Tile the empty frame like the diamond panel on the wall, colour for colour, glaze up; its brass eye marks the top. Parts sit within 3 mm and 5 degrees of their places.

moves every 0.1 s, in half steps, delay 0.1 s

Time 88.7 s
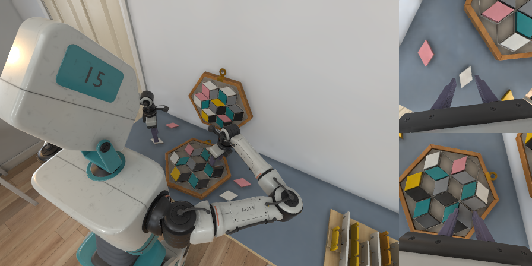C546 R519697388485597519578500562043e561637307 L436701433500600499518499402058e362626421

L500500500
hold
hold
R501506498 L500512500
R500512500 L499526497
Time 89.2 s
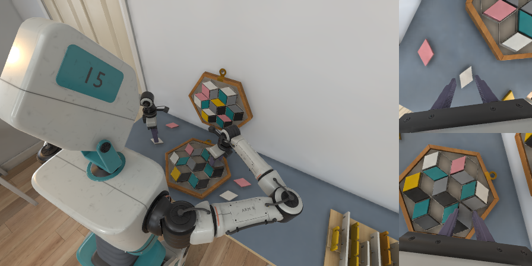C546 R519697388485597519579500562043e561638307 L436701433500600500519500402058e362626421

R500514500500502500500 L499530497
R500514500 L500526500
R500510500 L500518500
R500506500 L500510500
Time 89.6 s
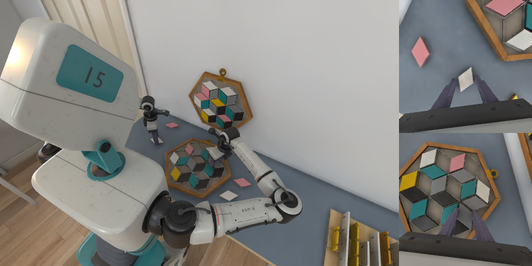C546 R519701388485597519579500561043e561639307 L435707432500600500519500402058e362629421

hold
hold
R500500500500500500515 L502500501500500500483
hold
L500500500
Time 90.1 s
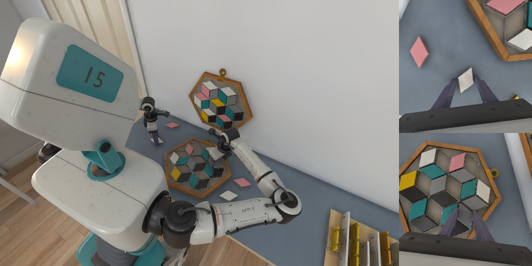C546 R519701388485597519579500561043e561639307 L436708433500600500519500402058e362630421

hold
hold
hold
R500498500 L500496500500500500490
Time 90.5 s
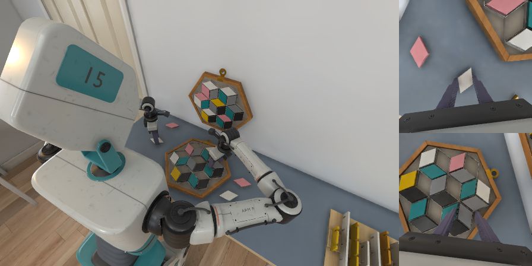C546 R519701388485597519579500561058e561639307 L436708433500600500519500402044e362630421

R500486500 L500482500
R504474498 L506466499
R520464485497498498500 L521446495
R539460471495496494500 L543434491
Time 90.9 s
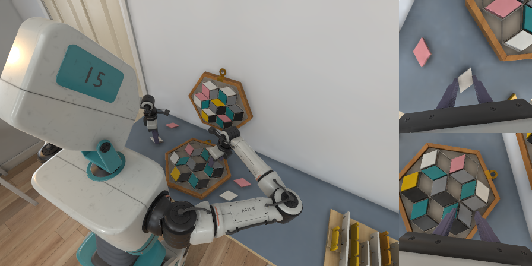C546 R519698388485597519579500561058e561638307 L436704433500600500519500402043e362628421

R555470460493496493500 L569444485500502500500
R565484452490494493500 L588464478500504500500
R568496447488494492500 L598482478
R570502449488494492500 L600494479e597490494
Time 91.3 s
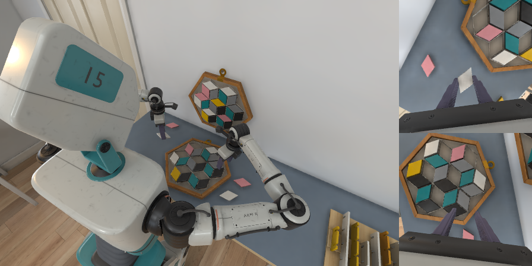C546 R530692379489598514577500564058e563635300 L450693429500600499517499402043e375623422

R569508450490494490500 L599500476501502498500
R565516452490492490500 L601500477501504498500
R553530459491494492500 L601504477
R539538471491494492500 L597508480501502498500
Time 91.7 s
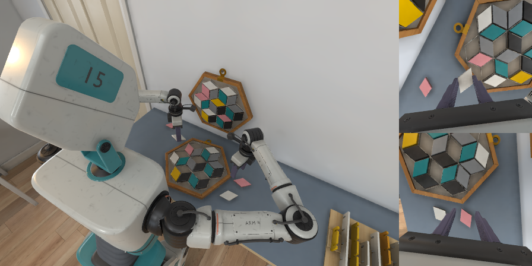C546 R546693368495600505574500568058e563634291 L472692424499600499516499401043e398622420

R521532483493496493500 L586514482
R507522493495498497500 L571522486501502498500
R501512498 L543524491501502498500
L519520496501502498500
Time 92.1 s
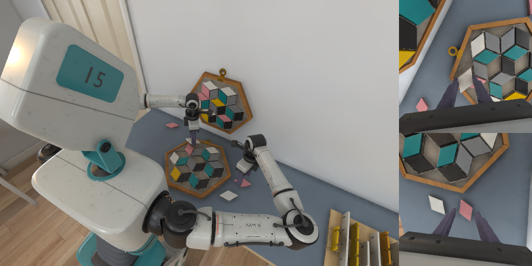C546 R551700364500600500571500570058e563635289 L492695420499600499514499401043e417625412

L504510501
hold
hold
L500500500
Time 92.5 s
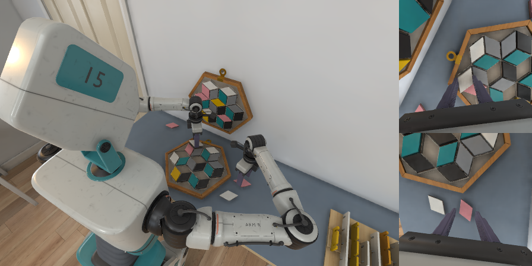C546 R551701364500600500571500570058e563635290 L494698420500600500514500401043e420627410

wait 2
R500512500 L501506498
R502526501 L501512498
R503532499 L502516501
R500528500 L500516500
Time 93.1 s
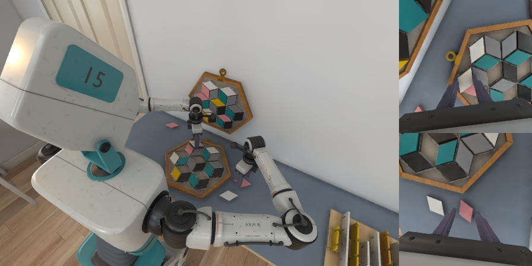C546 R551704364500600500571500570058e563636290 L494699419500600500514500401043e420628410

R498518499 L500510500
R500508500501500498500 L500504500
L500502500
hold
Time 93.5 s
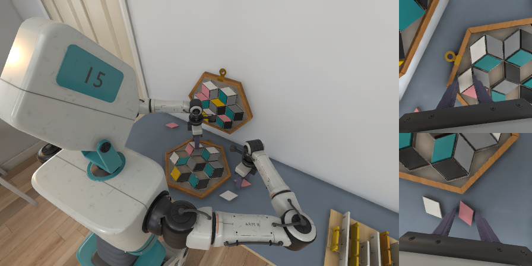C546 R551708364500600500571500570058e563637290 L494702419500600500514500401043e420629410

R500500500
R500500500500500500483 L500500500500500500515
hold
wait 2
L500500500
